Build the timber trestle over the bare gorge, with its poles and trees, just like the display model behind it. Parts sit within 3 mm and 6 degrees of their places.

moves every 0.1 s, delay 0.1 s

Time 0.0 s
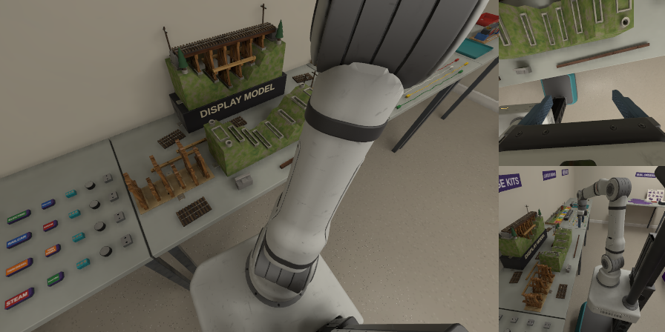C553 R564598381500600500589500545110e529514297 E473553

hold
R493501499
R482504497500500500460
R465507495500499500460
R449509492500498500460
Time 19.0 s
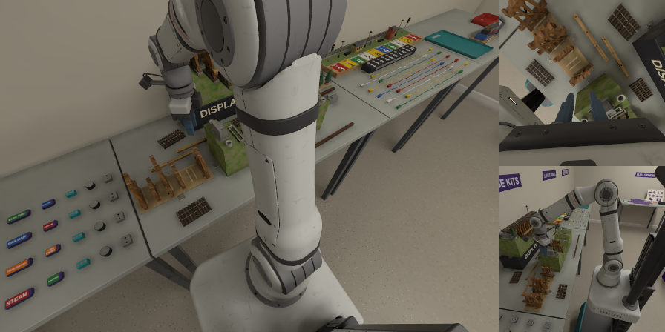C553 R457616369500600501508499600028e506516300 E473553

R459513473499539500500
R459513474500538501500
R461513476500536501500
R466512479500532501500
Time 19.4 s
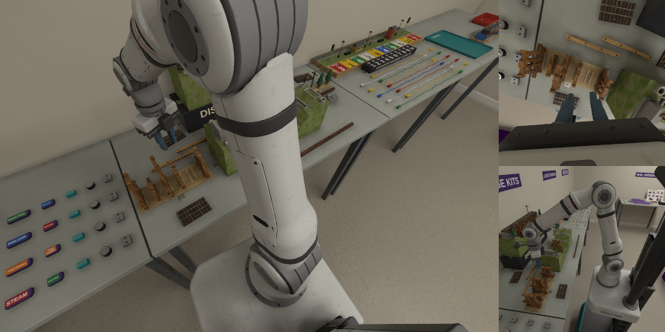C553 R438622357500600501563499577028e498518300 E473553

R472512483499527500500
R480510487499519500500
R487507492500512501500
R494503496500506501500
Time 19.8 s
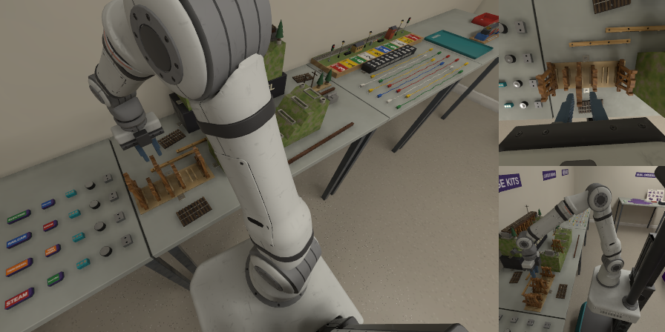C553 R429627351500600500583500556028e492519301 E473553

hold
hold
R500500500500500500500
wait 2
R501511499
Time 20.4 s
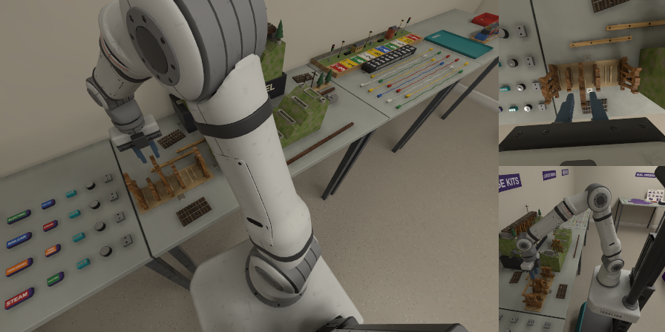C553 R429627351500600500584500554028e492520301 E473553

R502522499
R501526500
R500521500
R500511500501500500500
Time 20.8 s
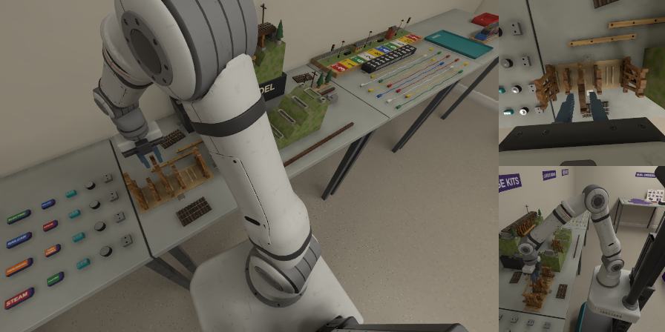C553 R429635351500600500584500554028e489521304 E473553

hold
R500500500
R500500500500500500479
hold
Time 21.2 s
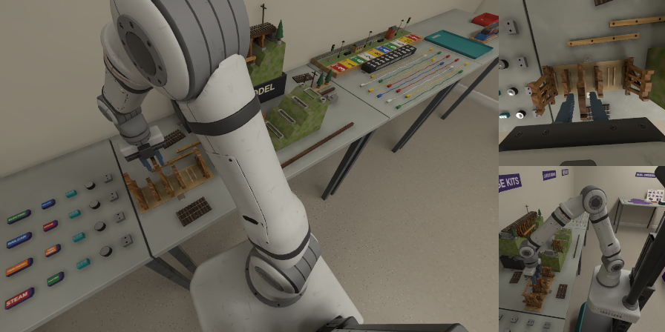C553 R429637351500600501584500554028e488522304 E473553

hold
hold
hold
hold
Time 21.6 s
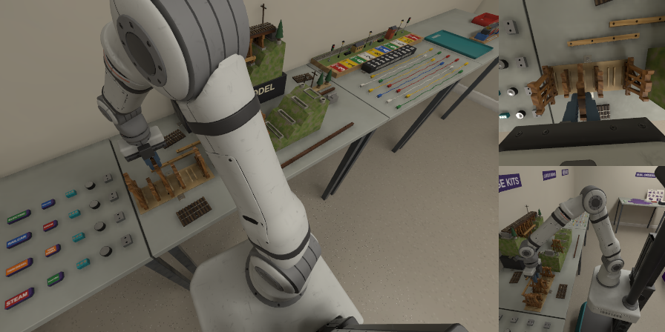C553 R429637351500600501584500554012e488522304 E473553

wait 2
R501489500
R501476500
R501461500
R503452501
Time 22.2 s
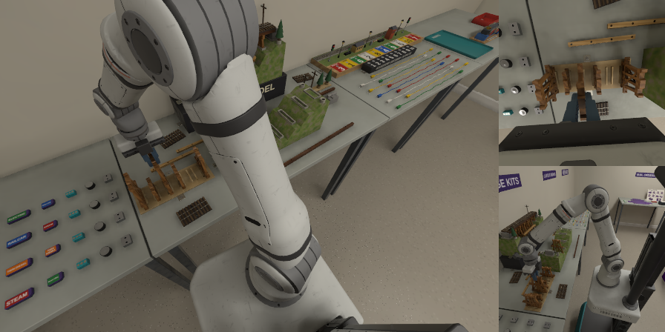C553 R429630351500600501584500554012e490521303 E473553

R511446506
R520445512
R524449515
R524457515
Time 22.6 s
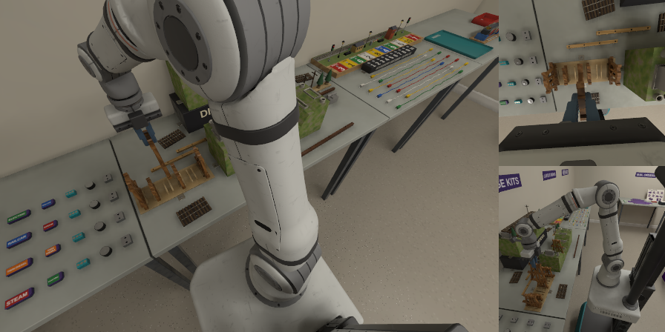C553 R436606355500600501584500554012e502516296 E473553

R522469514
R523479514
R528487519
R536488524
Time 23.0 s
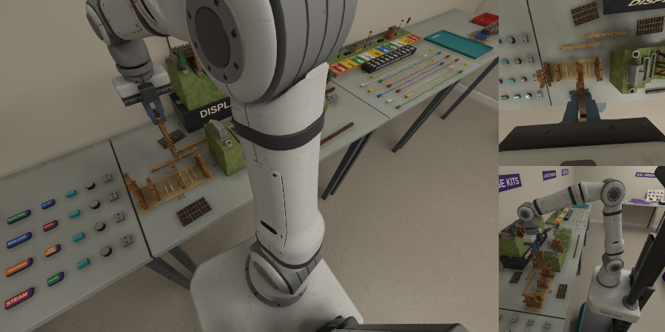C553 R444597360500600500584500554012e506515294 E473553

R543481528
R546473529
R547471530
R549475532
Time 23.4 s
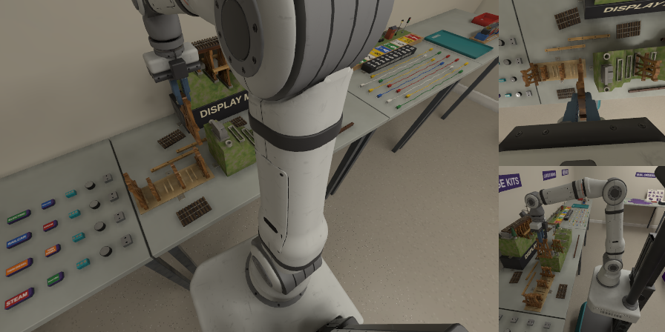C553 R462588372500600500584500554012e511514293 E473553

R552484534
R554493535
R554499536
R553501536
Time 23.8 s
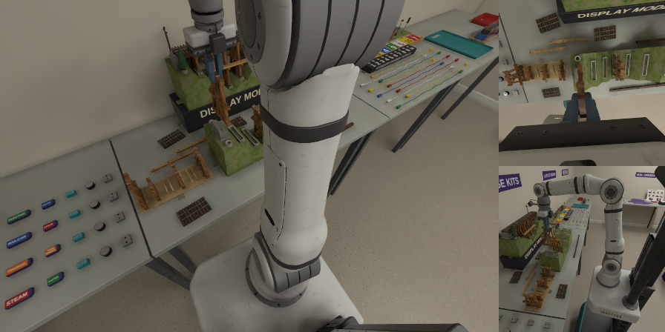C553 R486582388500600500584500554012e515515298 E473553

R550500533500500500500
R545497529
R537488524
R531479521
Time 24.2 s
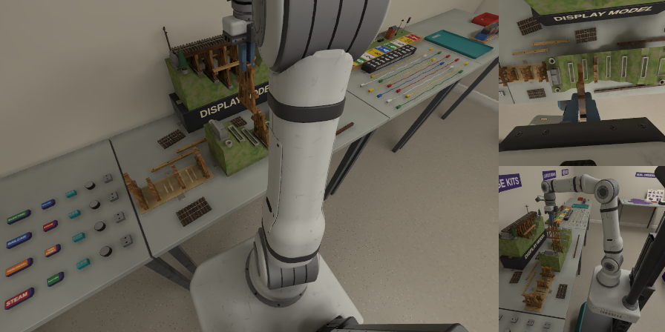C553 R503582399499600500584501554012e517516305 E473553

R526475517
R523479515
R519494513
R518512512
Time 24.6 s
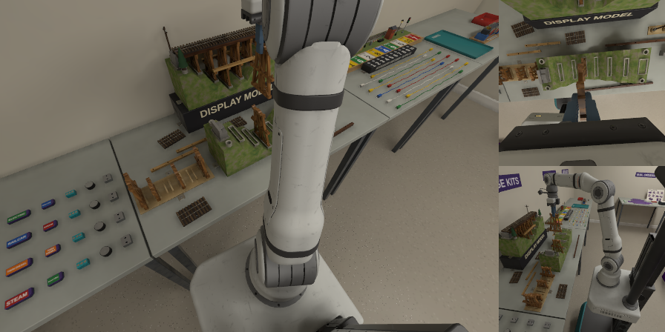C553 R514573406499600500584500554012e519518311 E473553

R518531512
R519545513
R520555514
R520558514
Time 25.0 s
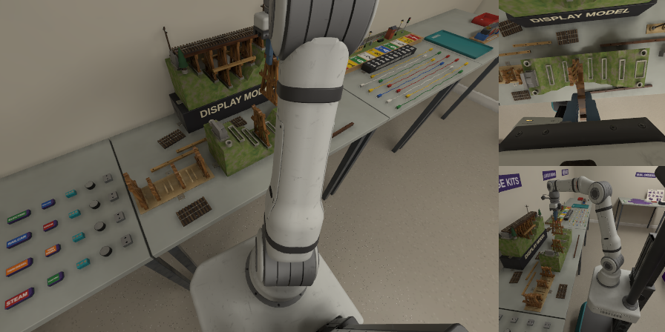C553 R523590411499600500584500554012e522521318 E473553

R518559512
R515558510
R509552506
R504544502
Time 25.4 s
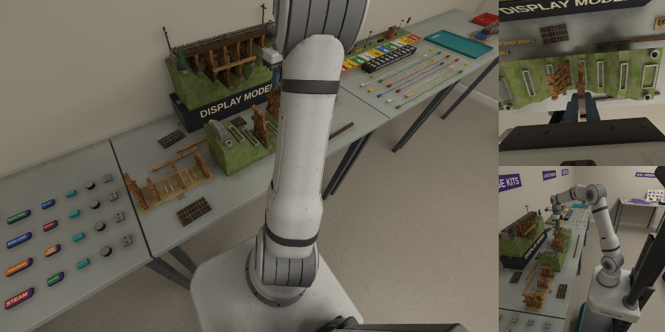C553 R528611415499600500584501554012e523524325 E473553

R500531499
R500520499
R500510500
hold
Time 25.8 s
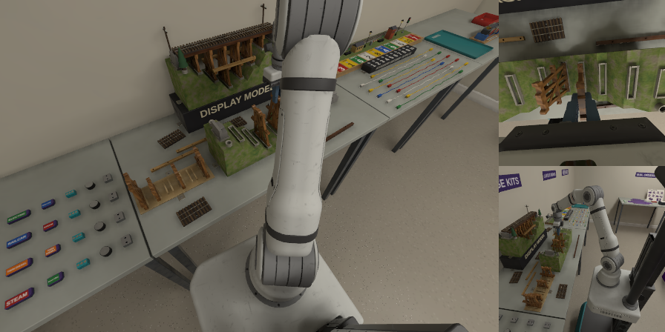C553 R529624415500600500584500554012e524527329 E473553

hold
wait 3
R500502500
R500504500
R500506500
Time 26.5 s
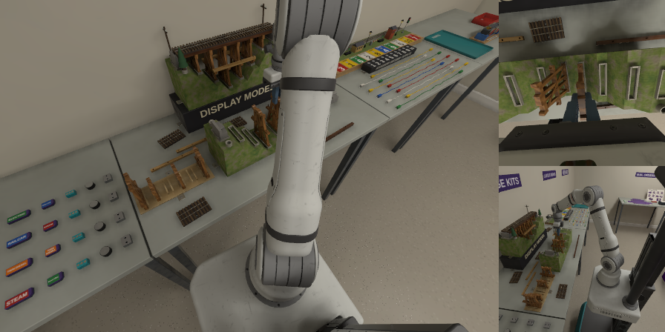C553 R529624415500600500584500554012e524527330 E473553

R500506500
R500506500
R500506500
R500506500
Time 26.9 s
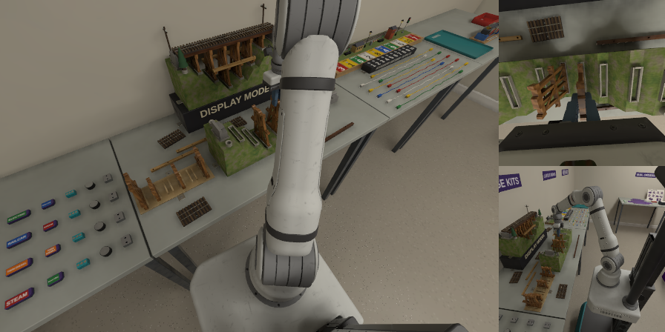C553 R529626415500600500584500554012e524527331 E473553

R500506500
R500505500
hold
hold
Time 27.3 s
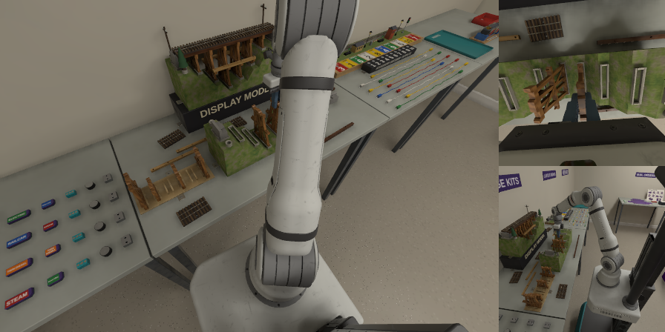C553 R529629416500600500584500554012e524528332 E473553

R500501500500500500513
R500500500
hold
hold
hold
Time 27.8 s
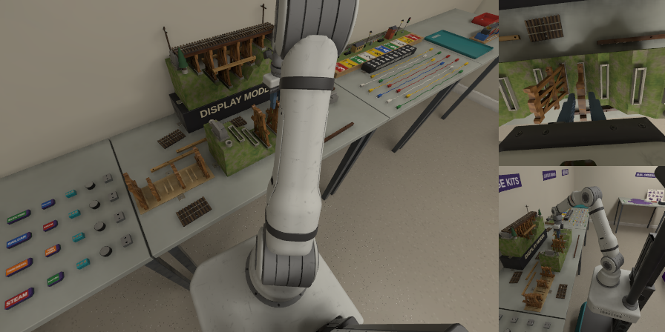C553 R529629415500600500584500554025e524528331 E473553

hold
hold
hold
hold
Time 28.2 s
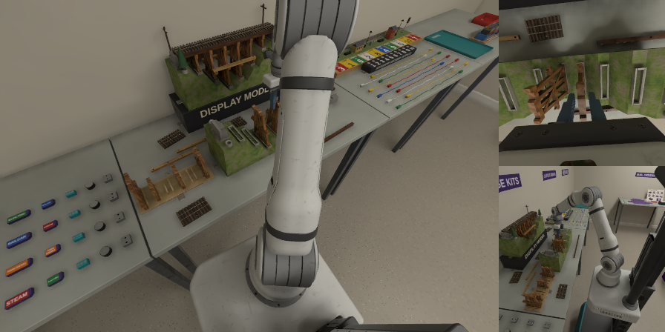C553 R529629415500600500584500554025e524528331 E473553

hold
hold
hold
hold
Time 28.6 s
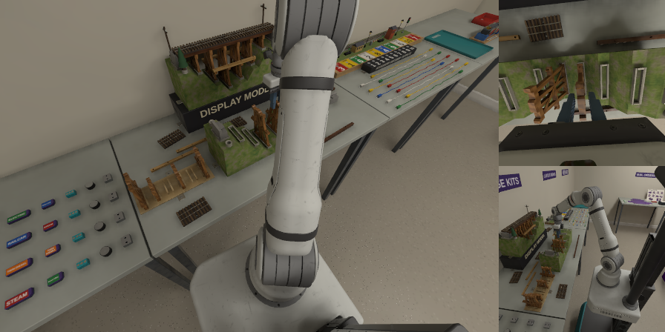C553 R529629415500600500584500554025e524528331 E473553

R501488500
R499476499
R493470494
R483473488500499500504
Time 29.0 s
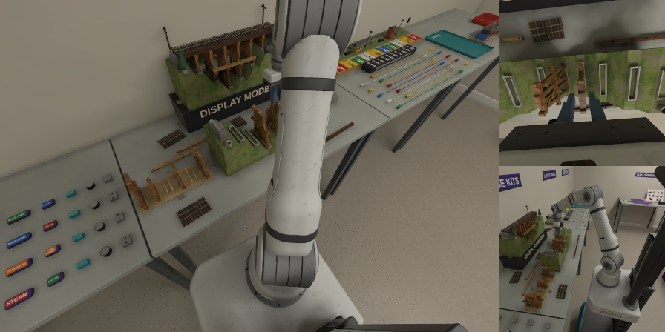C553 R528621415500600500584500554025e523526328 E473553

R467481478
R453488470
R444493464
R442496463
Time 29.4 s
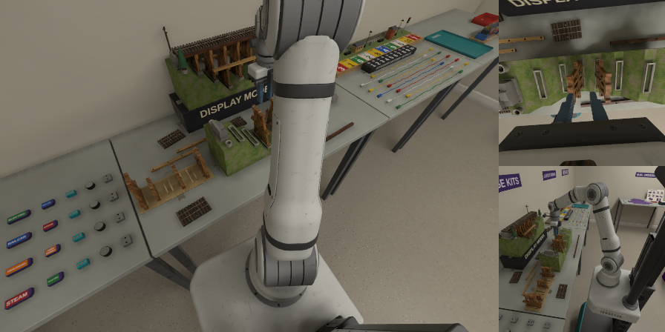C553 R511615404500600501584500555029e518520317 E473553

R443498462
R443498462
R442498462499501500500
R442499463
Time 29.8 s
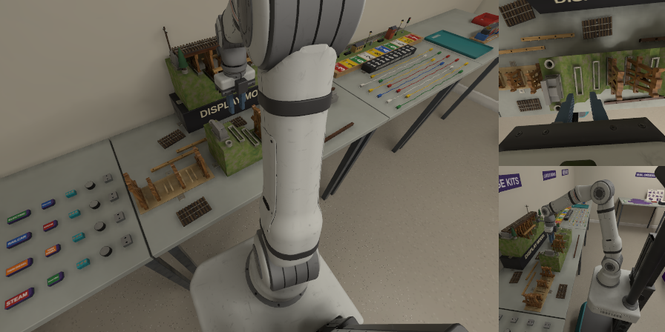C553 R490614390500600501584499555029e514517308 E473553

R442501463
R442503463
R442508463
R442512464
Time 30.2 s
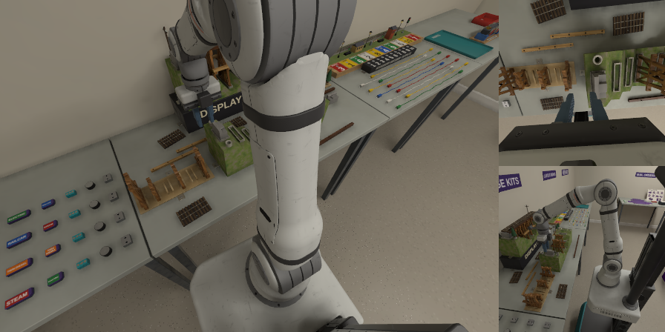C553 R463615373501600500584499554029e507516301 E473553

R443515464
R443516464
R443517463
R443517464
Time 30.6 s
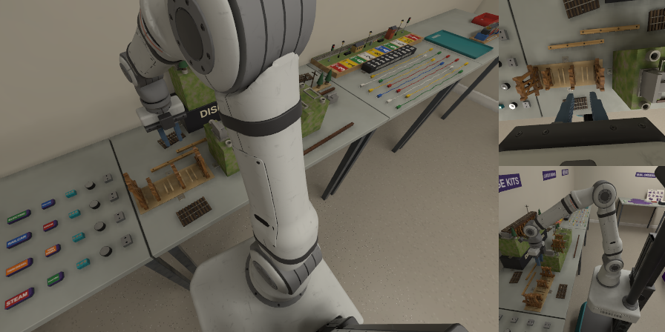C553 R443621360501600500584499554029e501517300 E473553

R443517465
R444516466
R451516469
R459515475
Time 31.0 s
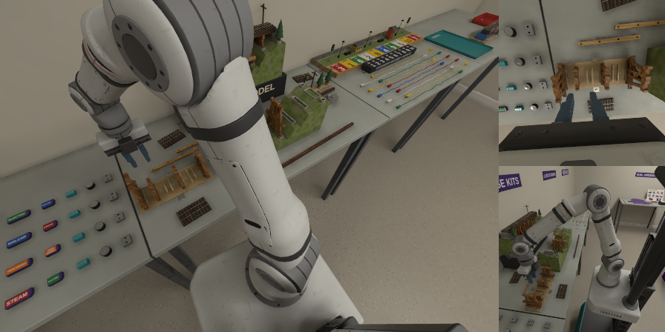C553 R418628344501600500584499554029e486521301 E473553

R472514483
R483512490
R492507495
hold
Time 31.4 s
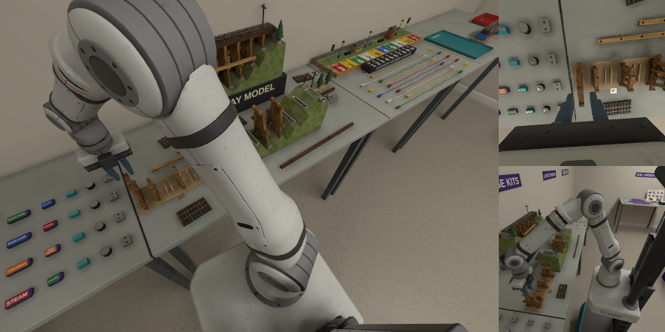C553 R410633339500600500584500554029e480524301 E473553

hold
hold
R501512500
R501523499
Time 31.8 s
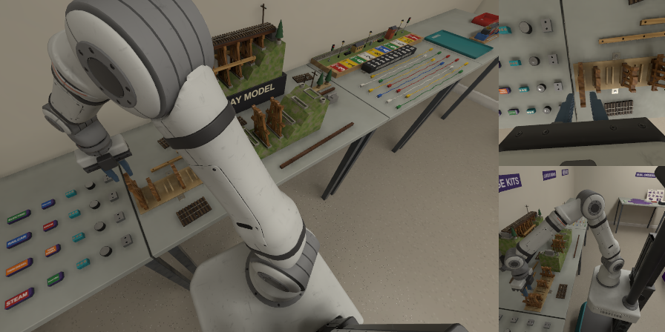C553 R409634339500600500584500554029e479525301 E473553

R501526499
R500520500501500500500
R500512500
hold
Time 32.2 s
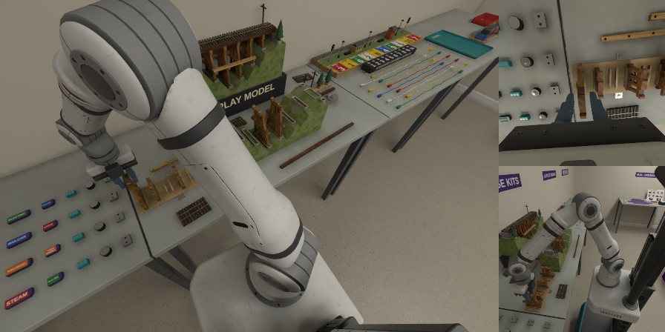C553 R410643338500600500584500554029e476527303 E473553

R500500500
R501499500500500500479
hold
R500500500
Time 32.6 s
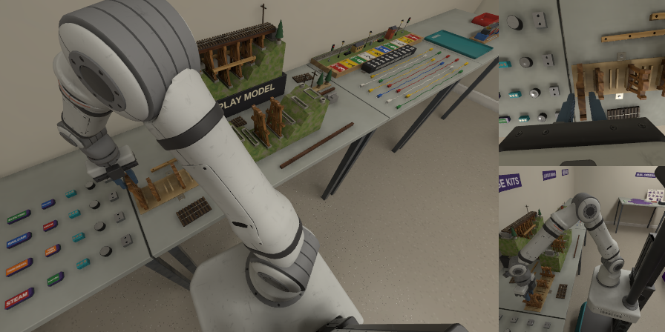C553 R410643338500600501584500554021e475527303 E473553

hold
hold
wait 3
R500489500
R501477500
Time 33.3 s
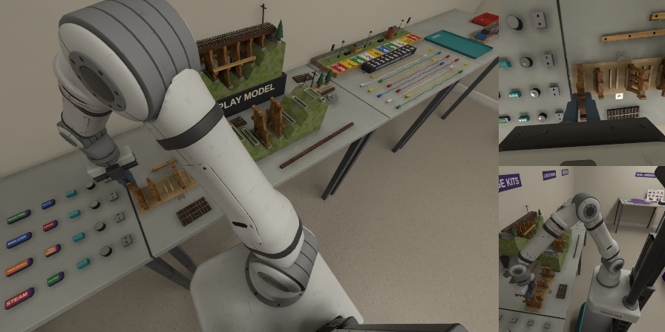C553 R410643338500600501584499554012e476527303 E473553

R504463502
R509456505
R517451511
R524452515
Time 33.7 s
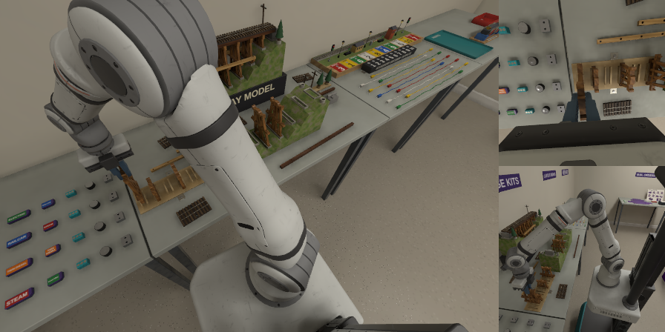C553 R411630339500600501584500554012e482523300 E473553

R526459515
R524468515
R526480517
R531488521
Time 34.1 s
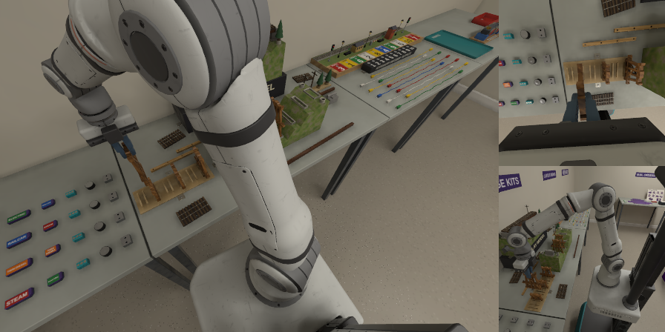C553 R422612346500600501584500554012e495518297 E473553

R540488525
R546481529
R548475531500500500500
R548472531
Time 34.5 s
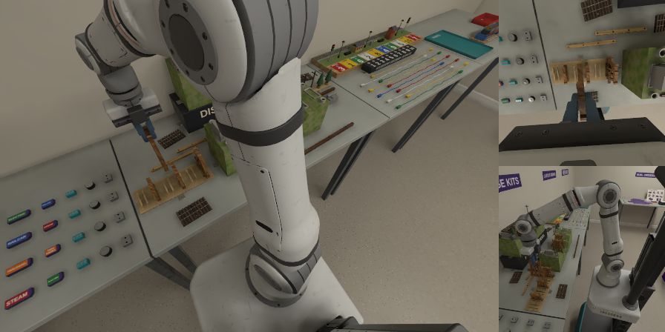C553 R439605357500600500584500554012e504515295 E473553

R548471531
R549471532
R550474532
R550479534
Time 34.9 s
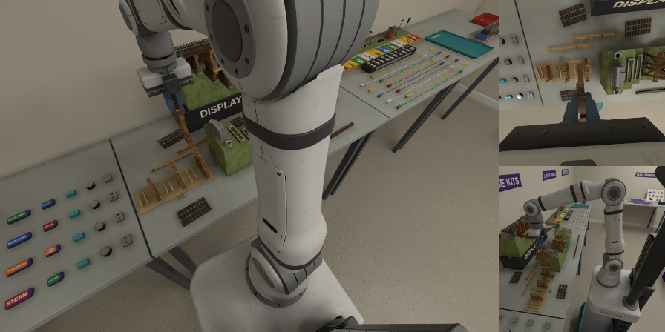C553 R459594370499600500584501554012e511514294 E473553

R551487534
R552495535
R551508534
R548520532
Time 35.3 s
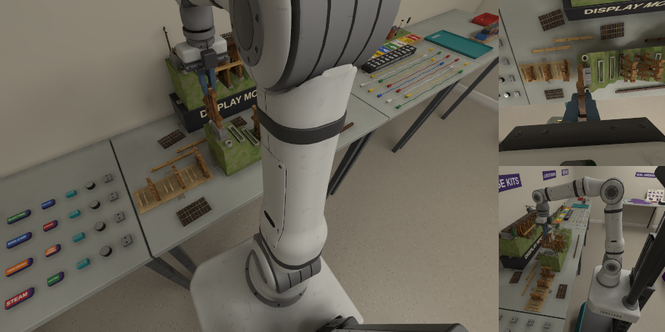C553 R480589384499600500584500554012e514515298 E473553

R543531529
R538538526
R533543522
R527545519
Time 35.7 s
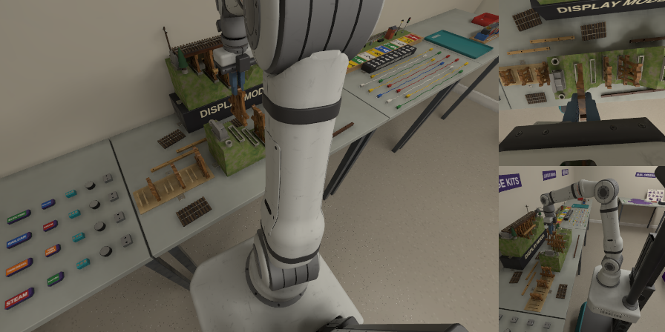C553 R498602395500600500584500554012e516517308 E473553

R516544511
R506540505
R501530501
R500520500
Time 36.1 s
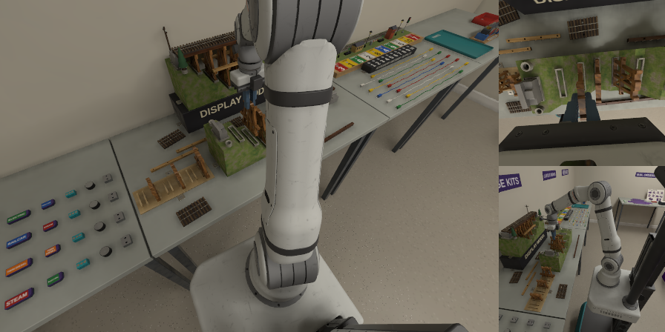C553 R504620399500600500584500554012e516520316 E473553

R500510500
hold
hold
hold
